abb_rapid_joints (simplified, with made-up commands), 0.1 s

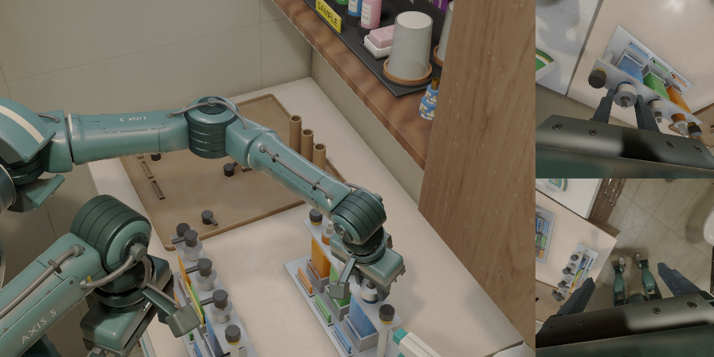R joints 119 15 -92 88 118 -97 74, 416 -9 353, 0 0 -100, 0 -100 0, 110. L joints 85 40 -85 64 70 -91 -87, 603 359 148, 10 25 -96, -93 37 0, 36. Torso joints 465. Base. Camera 750 -380 1063, -30 67 -67, 92 39 -2
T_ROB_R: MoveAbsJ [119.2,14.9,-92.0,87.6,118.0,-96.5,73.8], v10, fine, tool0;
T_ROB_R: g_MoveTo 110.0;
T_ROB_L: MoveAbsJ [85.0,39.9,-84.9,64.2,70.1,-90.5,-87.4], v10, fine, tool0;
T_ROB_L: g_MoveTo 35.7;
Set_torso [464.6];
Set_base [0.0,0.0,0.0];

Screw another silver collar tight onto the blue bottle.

T_ROB_R: MoveAbsJ [119.1,14.9,-92.0,87.5,118.0,-96.6,73.7], v10, fine, tool0;
T_ROB_L: MoveAbsJ [84.8,39.9,-85.0,64.2,70.0,-90.3,-87.3], v20, fine, tool0;
T_ROB_L: g_MoveTo 25.8;
